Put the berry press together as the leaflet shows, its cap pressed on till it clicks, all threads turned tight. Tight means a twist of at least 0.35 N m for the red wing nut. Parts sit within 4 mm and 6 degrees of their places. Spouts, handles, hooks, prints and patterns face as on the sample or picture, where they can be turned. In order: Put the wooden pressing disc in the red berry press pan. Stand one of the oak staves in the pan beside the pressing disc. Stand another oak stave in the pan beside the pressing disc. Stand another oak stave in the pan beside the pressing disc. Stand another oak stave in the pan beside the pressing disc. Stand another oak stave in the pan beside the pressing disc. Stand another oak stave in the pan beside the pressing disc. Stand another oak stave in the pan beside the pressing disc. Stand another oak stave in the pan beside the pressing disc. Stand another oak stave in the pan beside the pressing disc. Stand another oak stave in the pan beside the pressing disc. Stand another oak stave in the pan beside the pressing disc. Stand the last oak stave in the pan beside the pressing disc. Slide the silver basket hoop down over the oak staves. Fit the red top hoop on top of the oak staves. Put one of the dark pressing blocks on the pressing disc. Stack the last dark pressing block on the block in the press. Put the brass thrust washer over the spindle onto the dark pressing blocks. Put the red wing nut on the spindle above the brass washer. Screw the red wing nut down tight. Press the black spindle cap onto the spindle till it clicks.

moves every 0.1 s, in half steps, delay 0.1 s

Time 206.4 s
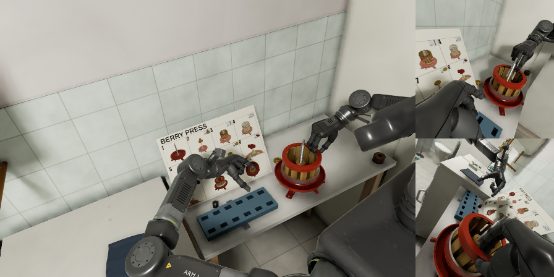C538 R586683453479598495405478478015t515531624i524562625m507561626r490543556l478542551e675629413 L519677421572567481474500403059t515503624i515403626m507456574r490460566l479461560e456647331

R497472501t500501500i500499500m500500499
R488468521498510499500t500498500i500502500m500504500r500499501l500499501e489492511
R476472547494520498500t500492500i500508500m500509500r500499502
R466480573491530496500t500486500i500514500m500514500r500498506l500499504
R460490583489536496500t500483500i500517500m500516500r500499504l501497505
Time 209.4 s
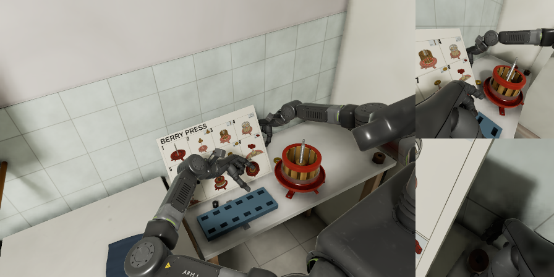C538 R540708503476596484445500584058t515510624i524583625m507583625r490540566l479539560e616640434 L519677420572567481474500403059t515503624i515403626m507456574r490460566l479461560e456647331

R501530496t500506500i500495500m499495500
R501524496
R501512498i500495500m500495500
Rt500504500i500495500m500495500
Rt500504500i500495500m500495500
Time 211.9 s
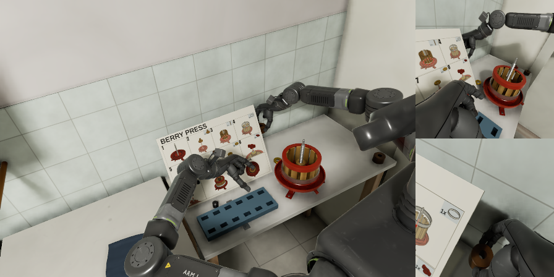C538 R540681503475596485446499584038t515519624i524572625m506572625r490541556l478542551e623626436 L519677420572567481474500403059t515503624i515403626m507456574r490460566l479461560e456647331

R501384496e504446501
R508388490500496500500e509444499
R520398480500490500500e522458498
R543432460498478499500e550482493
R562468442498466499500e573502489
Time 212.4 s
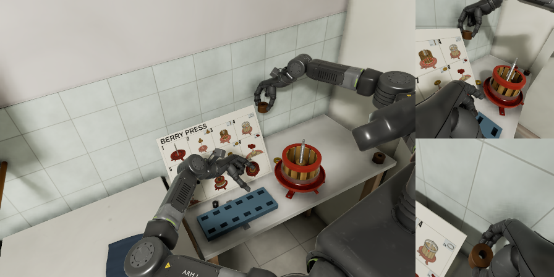C538 R544656499477596483440500580038t515519624i524571625m506572625r490543556l478542551e629615436 L518677420572567481474500403059t515503624i515403626m507456574r490460566l479461560e456647331

R574490434500460500500t501512498e585512483
R573496429500458500500t501514498i499493499m500494499e583512478
R567500425500458500500t501515497i499492498m500493498e575512477
R557500421498460499500
R545500414498460499500
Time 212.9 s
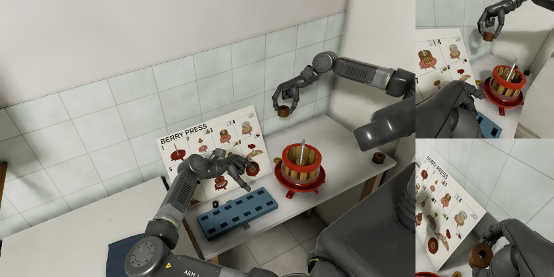C538 R562655481484596477417500555037t515519624i524571625m507571625r490543556l478542551e650617430 L519677420572567481474500403059t515503624i515403626m507456574r490460566l479461560e456647331

R536498409498458499500t502515497i499492499
R526500403498458499500
R520500401498460499500
R512500404498462499500e527500485
R510500416500466500500
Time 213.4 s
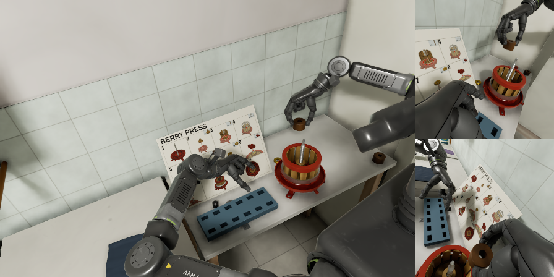C538 R569655458493596472403500524037t516519624i524571626m507571625r490543556l478542551e660619425 L519677420572567481474500403059t515503624i515403626m507456574r490460566l479461560e456647331

R505506440500476500500
R504514467498488499500
R499510485t500510498i499494499m499496499
hold
hold
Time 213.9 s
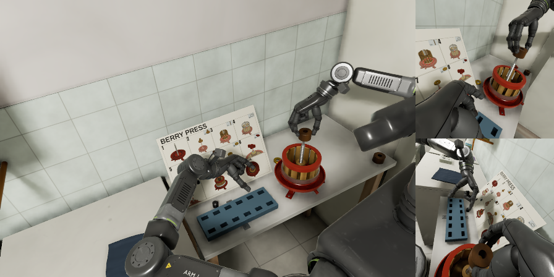C538 R570657450497596471401500513038t515519624i524571626m506571625r490543556l478542551e662620424 L519677421572567481474500403059t515503624i515403626m507456574r490460566l479461560e456647331

Rm500496499
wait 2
R500506500499500504500
R500514500500500506500
R500526500
R499532497
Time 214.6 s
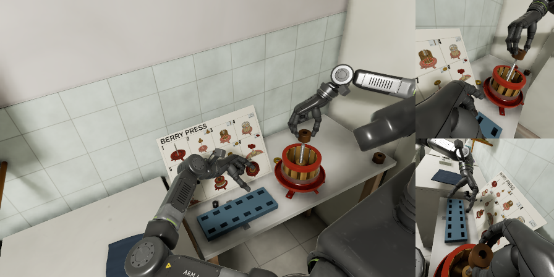C538 R570660450494595471401498513038t515519624i524571626m506572625r490543556l478542551e663621423 L519677421572567481474500403059t515503624i515403626m507456574r490460566l479461560e456647331

R499536497
R500538496
R501546498
R501556498
R501560498500500500500
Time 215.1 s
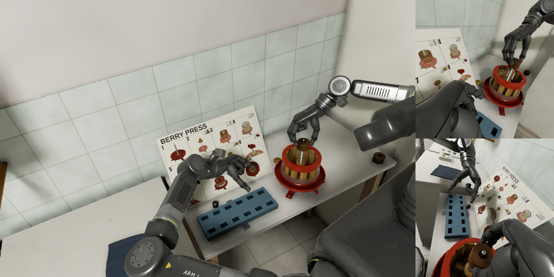C538 R570672450494595471401498513038t515519624i524571626m506572625r490543556l478542551e663625423 L519677421572567481474500403059t515503624i515403626m507456574r490460566l479461560e456647331

R499560497
R499552497e495512502
R499544497e497506501
R499528497
R500518496
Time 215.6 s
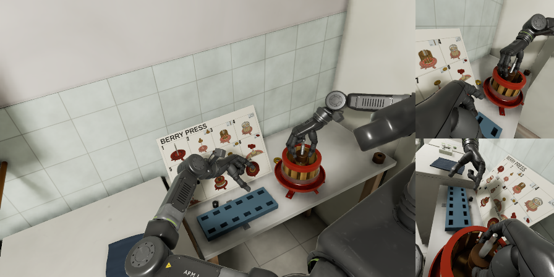C538 R570685450494595470401498513038t515519624i524571626m506572625r490543556l478542551e662628424 L519677421572567481474500403059t515503624i515403626m507456574r490460566l479461560e456647331

R500508496
hold
hold
hold
Rt500505499i500497499m500498499
R499498497t500501500i500499500m500499500
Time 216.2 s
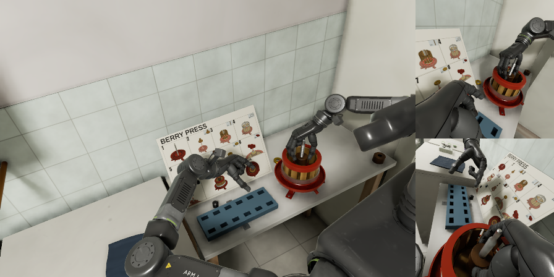C538 R570686450494595470401498513038t515519624i524572626m506572625r490543556l478542551e662628424 L519677421572567481474500403059t515503624i515403626m507456574r490460566l479461560e456647331

Rt500499500i500501500m500501500
R500496500t500499500i500502500m500502500
R501486503t500498500i500503500m500503500
R502470507t500497500i500503500m500503500
R511448515501504498500t500492500i500510500m500509500r500499504l500500502
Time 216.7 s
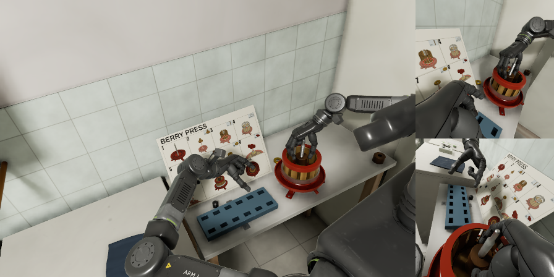C538 R571684451494595470401498513044t515516624i524575626m506575625r490543556l478542551e662628424 L519677421572567481474500403059t515503624i515403626m507456574r490460566l479461560e456647331

R525438524503508499500t500494500l500499503
R553452541503518497500m500506500r500498507l501497504
R577478557504528495500l501498505
R592494567505534493500r500501503l500500503
R593498565507534492500r500500502l500500503
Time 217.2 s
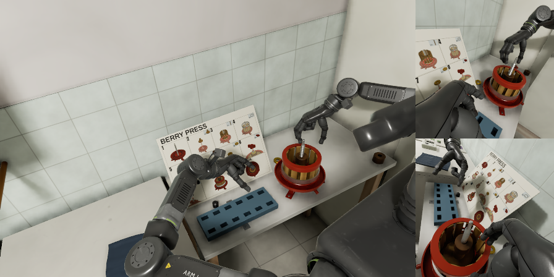C538 R585675463492596474405500530058t515510624i524584626m506583625r490541563l479539557e669625419 L519677420572567481474500403059t515503624i515403626m507456574r490460566l479461560e456647331

R594496563507534492500r500500502
R596496557507536492500
R601498544507538492500r500499501l500500501
R607498529507538492500r500499501 L499498497
R609496507509538493500
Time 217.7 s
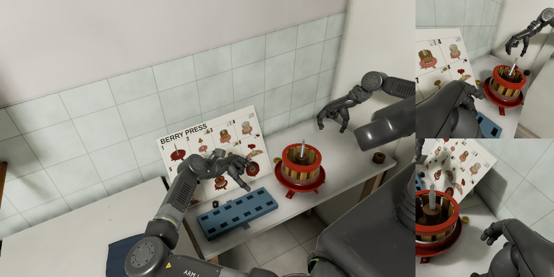C538 R610675477492598483419504559058t515510624i524584626m506583625r490540566l478539559e679623409 L519677421572567481474500403059t515503624i515403626m507456574r490460566l479461560e456647331

R608498485509538493500
R607506465507538492500e562488414
R600520454507538492500e555492411
R591540462507538492500e543494420
R585558472507538492500
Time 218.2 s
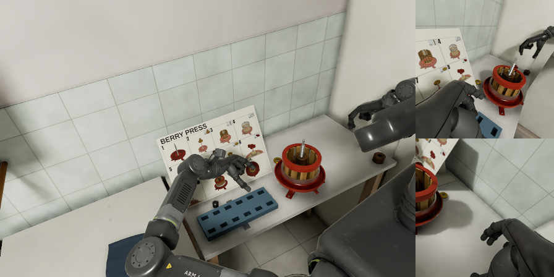C538 R637680471494600492444503582058t515510624i524584626m506583625r490540566l478539559e693620389 L519676420572567481474500403059t515503624i515403626m507456574r490460566l479461560e456647331

R578578485505538491500
R571586492505538491500
R560586499507534492500
R551578502507528494500
R535558503504522495500
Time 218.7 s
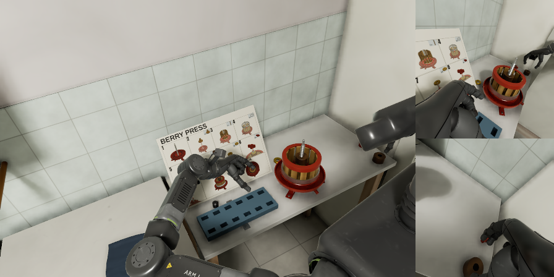C538 R654700469499600499471501596058t515510624i524584626m506583625r490540566l478539559e695618384 L519677420572567481474500403059t515503624i515403626m507456574r490460566l479461560e457647331

R522536504503514497500
R508516501
R503504499501502498500
hold
hold
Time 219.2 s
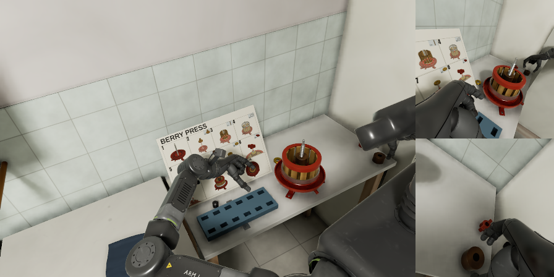C538 R658706470500600500477500597058t515510624i524584626m506583625r490540566l478539559e694619386 L519677420572567481474500403059t515503624i515403626m507456574r490460566l479461560e457647331

hold
R498498499
hold
R498500499
hold
R498498499
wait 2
R498504499
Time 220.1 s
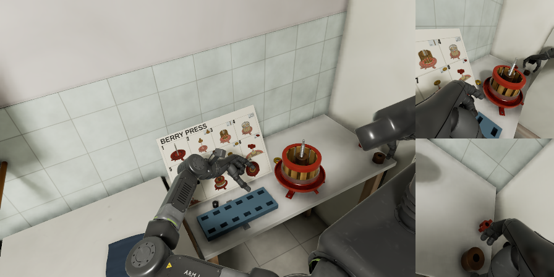C538 R657706470500600500477500597058t515510624i524584626m506583625r490540566l478539559e694619386 L519677420572567481474500403059t515503624i515403626m507456574r490460566l479461560e457647331

R498512499
R499524497
R498530499500502500500t500504500i499497500m500497500
R498526499t500506500i499495500m500495500
R498518499m500495500
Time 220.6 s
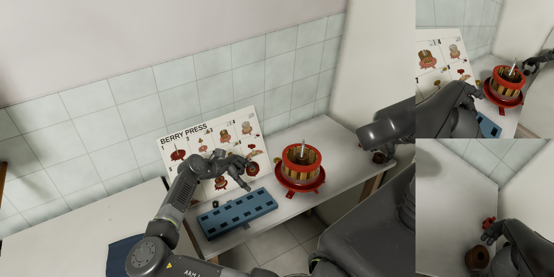C538 R657712470500600500478500598053t515513624i524581626m506580625r490540566l478539559e693620389 L519677420572567481474500403059t515503624i515403626m507456574r490460566l479461560e457647331

Rt500505500i500495500m500495500
Rt500504500i500495500m500495500
R498498499t500504500i500494500m500495500
Rt500503500i500494500m500495500
Rt500504500i500494500m500495500
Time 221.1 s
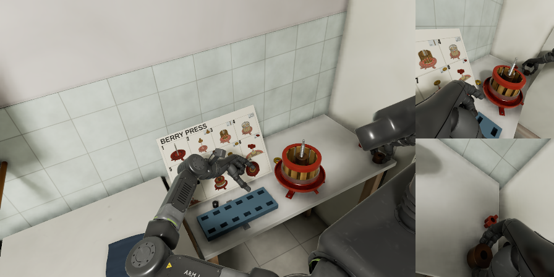C538 R657713470500600500478500598040t515518624i523573626m506573626r490540566l478539559e693620390 L519677420572567481474500403059t515503624i515403626m507456574r490460566l479461560e457647331

Rt500499500i500497500m501500500
Rt500505499i500498499m500498499
Rt501512498i500496498m500496498r500500497l501500498
Rt501514498i499495499m500495498
Rt501510499m500496499r500500497l501501497
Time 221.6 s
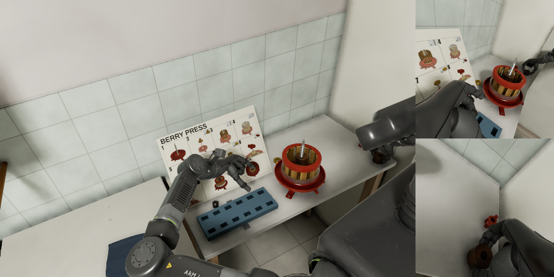C538 R657713470500600500478500598038t515519624i524572625m506572625r490540564l479539558e693620390 L519677420572567481474500403059t515503624i515403626m507456574r490460566l479461560e457647331

Rt501510499m500495499r500500497
Rr500500497l501500498
Rr500500497l500500498
R499490497
R499480497r500501497l500500498
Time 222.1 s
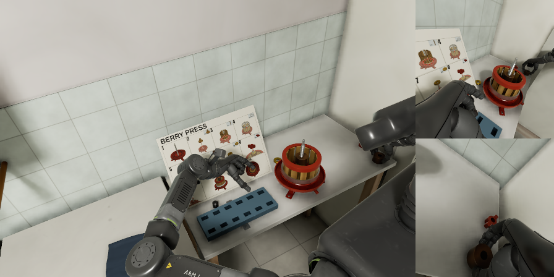C538 R657713470500600500478500598038t515519624i523572626m506572625r490540560l479540554e693620390 L519677420572567481474500403059t515503624i515403626m507456574r490460566l479461560e457647331

R494460498e511502476
R485436494r500501498l500501498e514500469
R473414492e512494468
R463402490i500495499r499501498
R457400488
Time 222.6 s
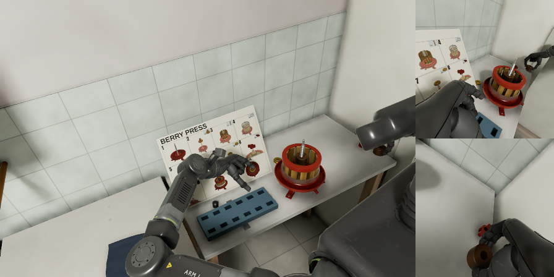C538 R653697469500600500478500598038t515519624i523572626m506572625r490541557l478541552e695619383 L519677420572567481474500403059t515503624i515403626m507456574r490460566l479461560e456647331

R455394489t501512498i500494499m500494499r500501499l500501499
R455398489t501514497i499493498m500493498r500502499
R449400487
R441404486
R432414483i499493499e490508526
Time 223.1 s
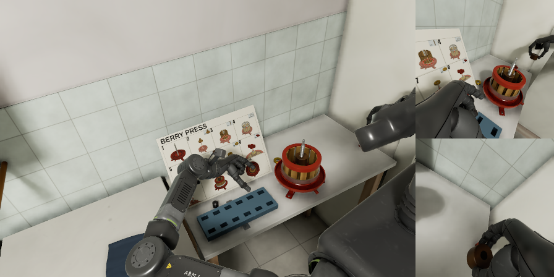C538 R641672466500600500478500598037t515519624i524571625m506572625r490543556l478542551e696618382 L519677420572567481474500403059t515503624i515403626m507456574r490460566l479461560e456647331

R420424481e485510539
R410436479e481512551
R404450477
R397462474
R394474475
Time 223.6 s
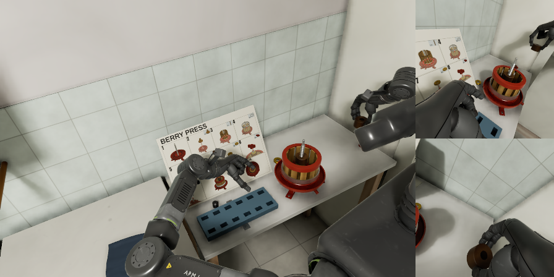C538 R618657461500600500478500598037t515519624i524571625m506572625r490543556l478542551e690620395 L519677420572567481474500403059t515503624i515403626m507456574r490460566l479461560e456647331

R392482475
R393490473
R391494472501498503500
R393498473
R393500473500500500500
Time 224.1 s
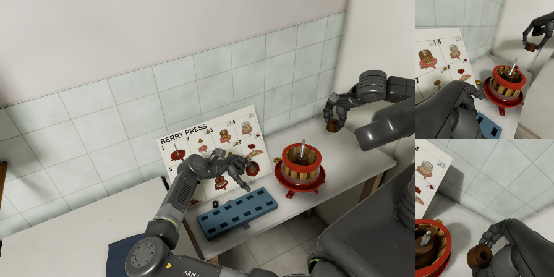C538 R591655455499600500478499597037t515519624i524571625m506572625r490543556l478542551e674621415 L519677421572567481474500403059t515503624i515403626m507456574r490460566l479461560e456647331

R397498474e405496571
R404496477
R427500479
R456510486
R484512492
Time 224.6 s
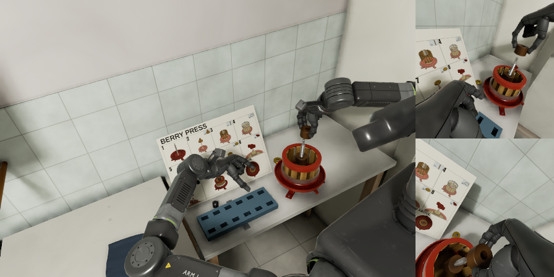C538 R571656450500600500478500598037t515519624i524571625m506572625r490543556l478542551e655621428 L518677421572567481474500403059t515503624i515403626m507456574r490460566l479461560e456647331

R495506496
hold
hold
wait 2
R501496496
hold
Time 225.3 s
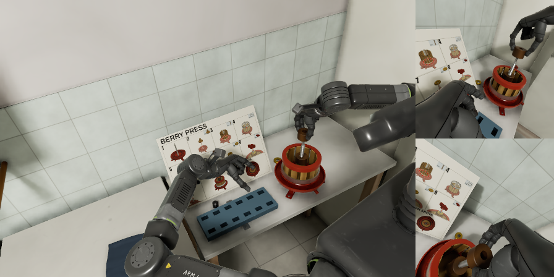C538 R570657450500600500478500598037t515519624i524571625m506572625r490543556l478542551e654621428 L519677421572567481474500403059t515503624i515403626m507456574r490460566l479461560e456647331

R501496496
hold
hold
R501506498
R503516499497500501500
R503526499
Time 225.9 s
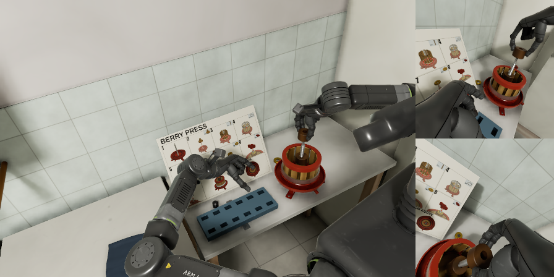C538 R570659450500600499478500598037t515519624i524571625m506572625r490543556l478542551e655622428 L519677421572567481474500403059t515503624i515403626m507456574r490460566l479461560e456647331

R501532498
R500536496
R500536496
R499542497
R499550497
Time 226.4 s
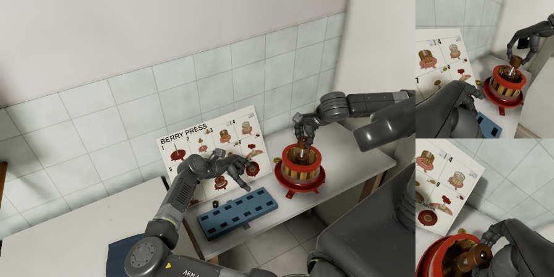C538 R570668450499600499478501598037t515519624i524571625m506572625r490543556l478542551e656626427 L519677421572567481474500403059t515503624i515403626m507456574r490460566l479461560e456647331

R501550498
R501540498
R501528498
R500518496e500500500
hold
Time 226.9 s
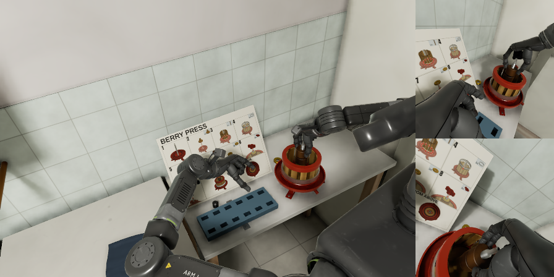C538 R571678450499600499478501598037t515519624i524571625m506572625r490543556l478542551e656629427 L519677421572567481474500403059t515503624i515403626m507456574r490460566l479461560e456647331

R499498497
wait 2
R499498497t500507499i500496499m500497499
R499500497t500499500i500499500m500499500
Ri500501500m500501500
R501498498t500499500i500502500m500502500
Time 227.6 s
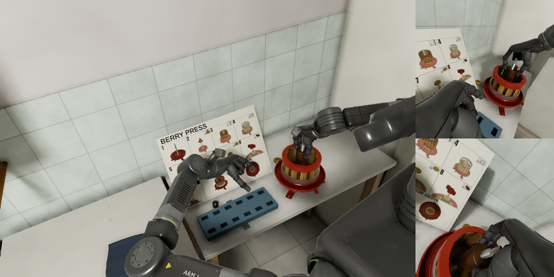C538 R570679450499600499478501598039t515518624i524571625m506572625r490543556l478542551e656629427 L519677421572567481474500403059t515503624i515403626m507456574r490460566l479461560e456647331

R501490498t500499500i500503500m500503500
R501476498t500498500i500503500m500503500
R498454499t500492500i500509500m500509500r500498504l501498502
R497438503t500493500i500509500l500499503
R493420512t500495500m500506500r500498507l501498506
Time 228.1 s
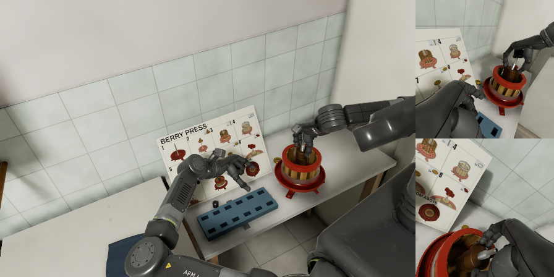C538 R571673450499600499478501598051t515513624i524579626m506579625r490542558l478541552e656626427 L519677421572567481474500403059t515503624i515403626m507456574r490460566l479461560e456647331

R488416521t500499500r500500504l500500504
R480430535r500500504l500500502
R477458545l500500502
R481480540r500500502
R486490527r500500502e487490506
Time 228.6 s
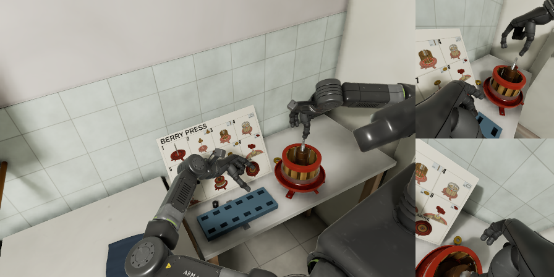C538 R567658459499600499478501598058t515510624i524583626m506583625r490541564l478540557e650623430 L519677421572567481474500403059t515503624i515403626m507456574r490460566l479461560e456647331

Rl500500501e495490502
R497496501r500499501
hold
hold
Rl501499501
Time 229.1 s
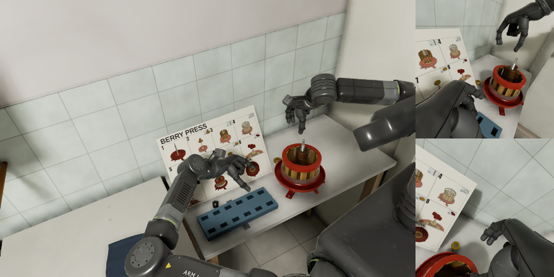C538 R565657461499600499478501598058t515510624i524583626m506583625r490540566l479539559e649621430 L519677421572567481474500403059t515503624i515403626m507456574r490460566l479461560e456647331

Rt500499500i499501500
Rt500495501i498507501m499489496
Rt500487501i495515501m498470480
Rt500481499i494519498m499464462
Rt500483498i493514497m501474459
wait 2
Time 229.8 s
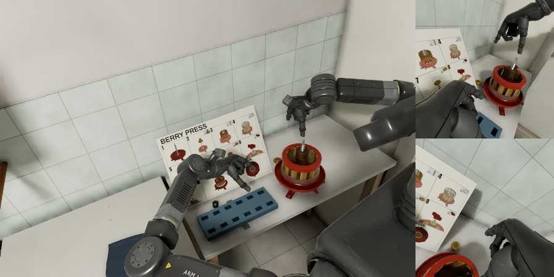C538 R565657461499600499478501598069t515490624i516603625m506544584r490540566l479539560e649621430 L519677421572567481474500403059t515503624i515403626m507456574r490460566l479461560e456647331

Rm500499494
Rm500500496
R497494501500498500500t500510502i500495502
R495486509499494502500t500515502i500489502
R487478523499486504500t500515499i500489501
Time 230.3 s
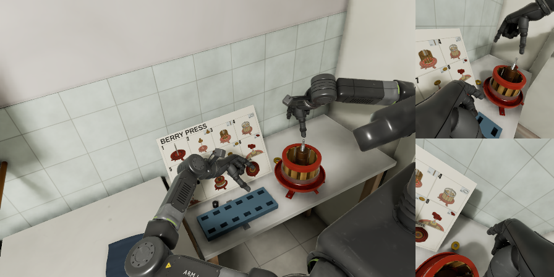C538 R565657462499600499477501597065t515493624i515603625m506543575r490540566l479539560e649621431 L519677421572567481474500403059t515503624i515403626m507456574r490460566l479461560e456647331

R478472541496476505500t500510495i500488497
R475484550493470506500t500509489i500490491
R474510552493464508500t501511484i500488484
R478542543492462510500t501509490i501492490
R486564531492462510500t499503500i500495496m500500498r500500499l500500499
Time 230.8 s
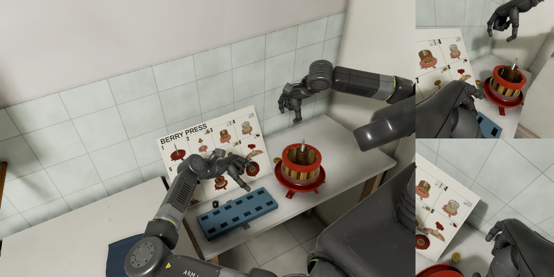C538 R559656473495600493454504589034t516513612i515581613m506543575r490540566l479539560e647623431 L519677421572567481474500403059t515503624i515403626m507456574r490460566l479461560e456647331

R491578518494462511500t500501497i500500497m500500499r500500501l500501500
R495586513494462511500t500500499i500500499r499500500
R495588509494462511500t500504497i500497499m500500499r500500498l500500499
R495590509493462508500t500499498i501499497m500500501r500501500l500499500
R495592509493462508500t500500499i500499499r501500500
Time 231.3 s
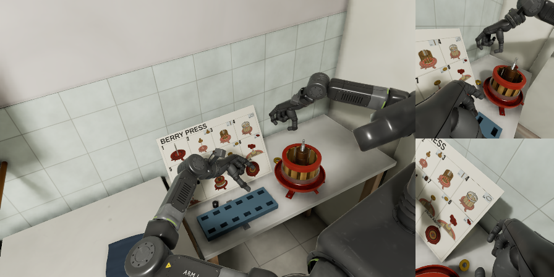C538 R557676477491598483427505568028t516517609i516577610m506543573r490540565l479539559e647633430 L519677421572567481474500403059t515503624i515403626m507456574r490460566l479461560e456647331

R495590509493462508500t500503499i500497499m500500498r500500499l500500499e471542502
R495592507494462511500t500500499i500500499m500501500r500500501l501500500e463544503
R496594505494460511500t500503499i500497498m500500499r500500499l501501499
R498590506495462509500t500498499i500502499m500500502r500500501l500500501
R497586503493464506500l500500501
